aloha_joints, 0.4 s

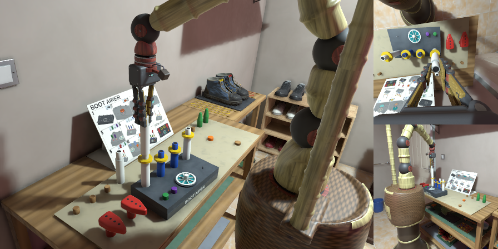R joints -25 0 26 95 1 59 26, 498 222 335, 0 2 -100, 3 100 2, 22. Torso joints 252. Camera -84 816 741, 51 -73 -45, -80 -60 6
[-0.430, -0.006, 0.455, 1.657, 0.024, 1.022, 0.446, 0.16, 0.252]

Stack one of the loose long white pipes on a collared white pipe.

[-0.430, -0.003, 0.462, 1.662, 0.025, 1.006, 0.445, 0.07, 0.251]
